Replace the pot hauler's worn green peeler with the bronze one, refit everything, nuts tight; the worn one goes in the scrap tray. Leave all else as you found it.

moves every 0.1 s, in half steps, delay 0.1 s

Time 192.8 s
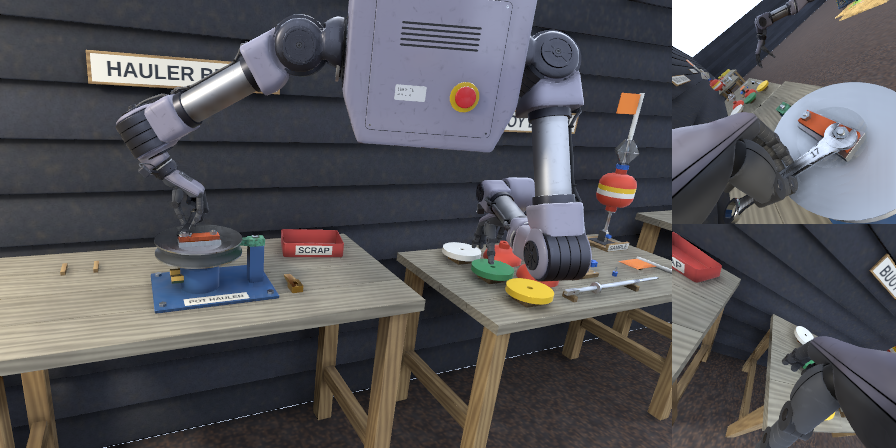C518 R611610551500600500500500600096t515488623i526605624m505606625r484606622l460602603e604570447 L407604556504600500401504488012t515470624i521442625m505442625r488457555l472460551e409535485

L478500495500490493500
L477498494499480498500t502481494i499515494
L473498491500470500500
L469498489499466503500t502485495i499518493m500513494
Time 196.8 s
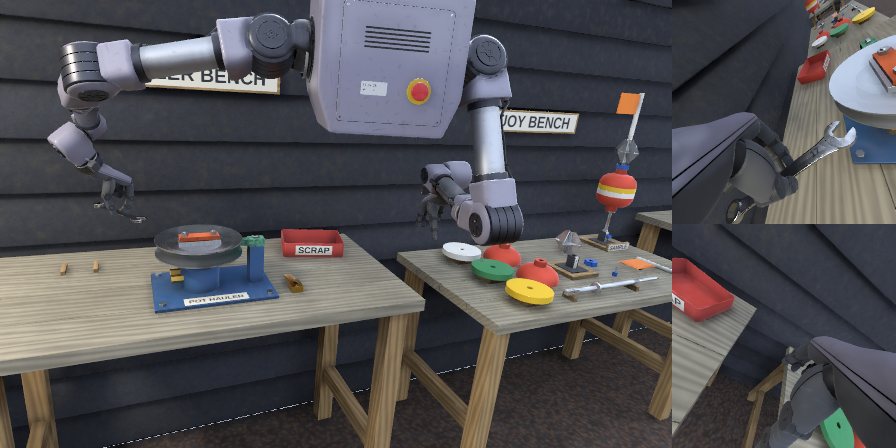C518 R576610597500600500481500598096t515488623i526605624m505606625r484606622l460602603e589570493 L356601558501600502445502417012t515470624i521442625m505442625r488457555l472460551e381509485

B530513523
B518508514
hold
hold
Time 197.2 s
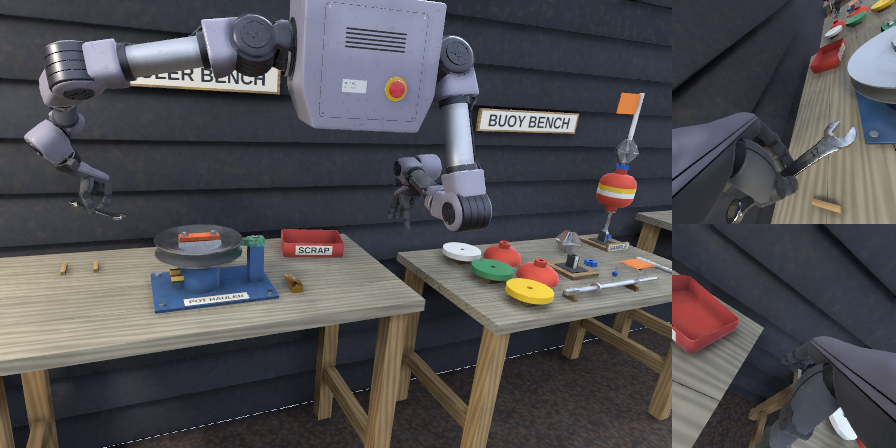C518 R560610613500600500474500596096t515488623i526605624m505606625r484606622l460602603e581571511 L343600558500600502451502413012t515470624i521442625m505442625r488457555l472460551e374509487

hold
hold
hold
hold
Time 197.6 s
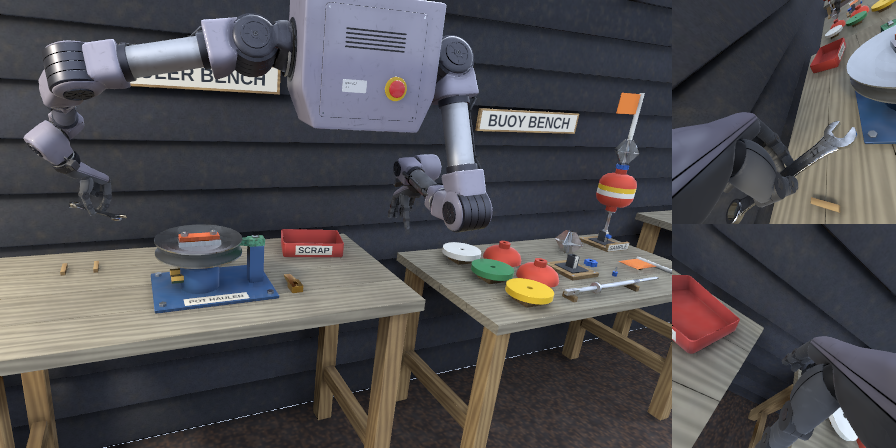C518 R560610613500600500474500596096t515488623i526605624m505606625r484606622l460602603e581570511 L344601558500600502451502413012t515470624i521442625m505442625r488457555l472460551e374509487

hold
L494512499500490500500
L489526498500480500500
L488540496500470500500
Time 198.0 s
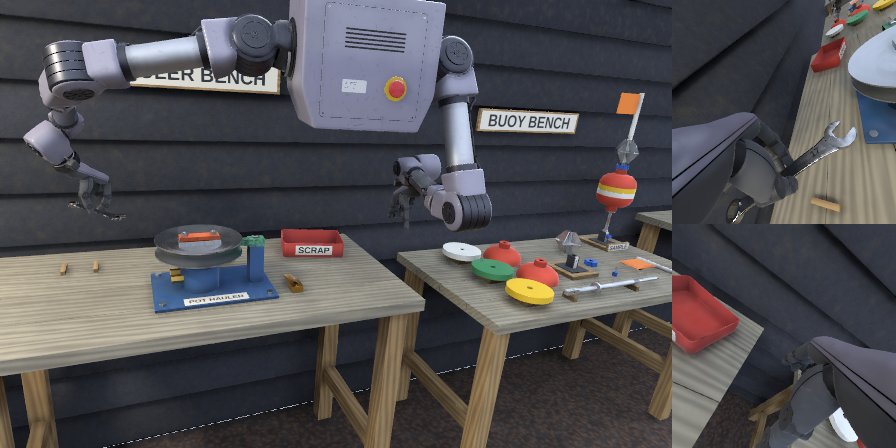C518 R560610613500600500474500596096t515488623i526605624m505606625r484606622l460602603e581570511 L343601558500600502453502412012t515470624i521442625m505442625r488457555l472460551e374510487

L485546495498466501500
L483548496498464501500
L482548498498464501500
L481548496498464501500
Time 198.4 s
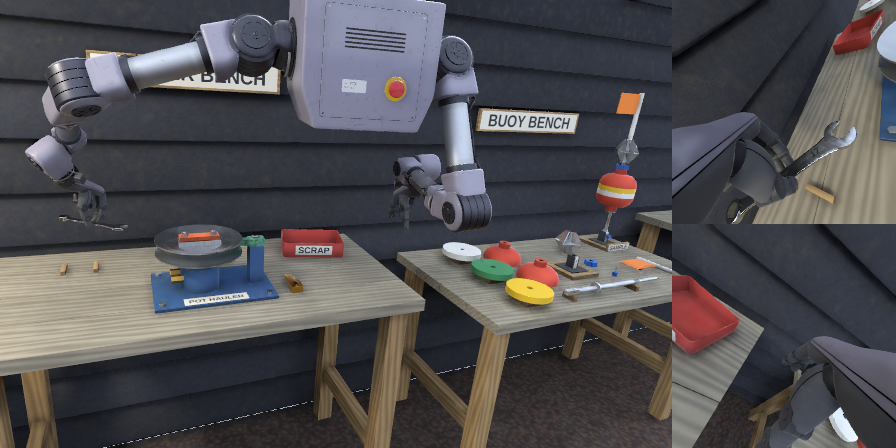C518 R560610613500600500474500596096t515488623i526605624m505606625r484606622l460602603e581570511 L340610557500600501475501403012t515470624i521442625m505442625r488457555l472460551e378518485

L481550496498462501500
L482550495498462501500
L483550496498462501500
L482548498498464501500
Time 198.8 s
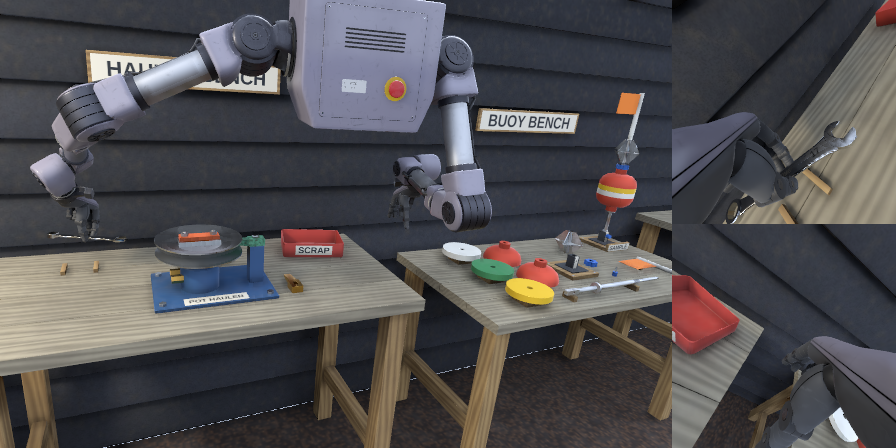C518 R560610613500600500474500596096t515488623i526605624m505606625r484606622l460602603e581570511 L337621556500600500501500400012t515470624i521442625m505442625r488457555l472460551e383529483

L481548496499464503500
L482546495499464503500
L485544495498468501500
L486542497498474501500
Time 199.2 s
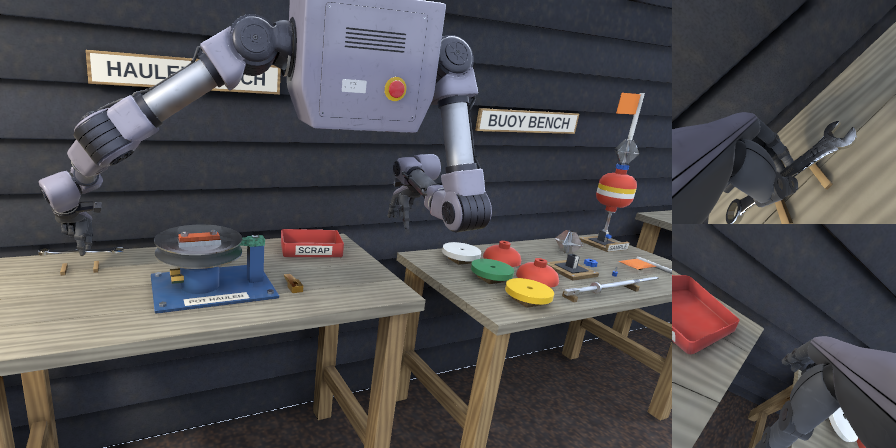C518 R560610613500600500474500596096t515488623i526605624m505606625r484606622l460602603e581570511 L333631555500600499527499404012t515470624i521442625m505442625r488457555l472460551e390541485

L489540498500482500500
L494532499501490502500
L497522499
hold
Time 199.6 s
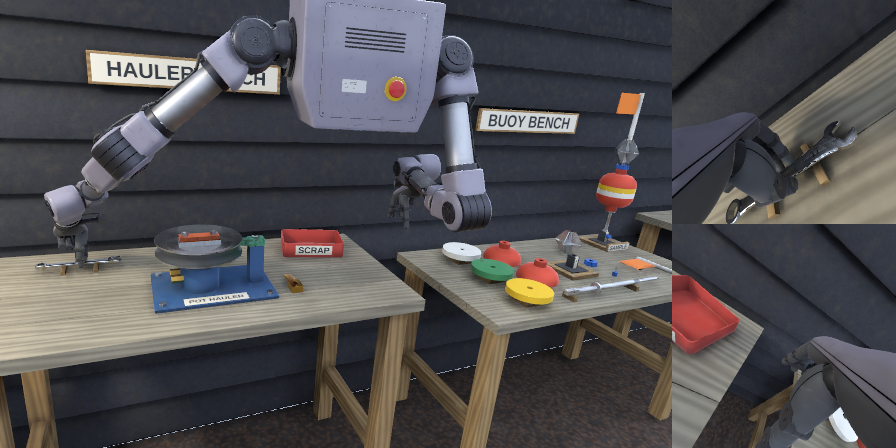C518 R560610613500600500474500596096t515488623i526605624m505606625r484606622l460602603e581570511 L331639555500600499540499408012t515470624i521442625m505442625r488457555l472460551e394548490

L497500499498500501500
L499498498
hold
hold
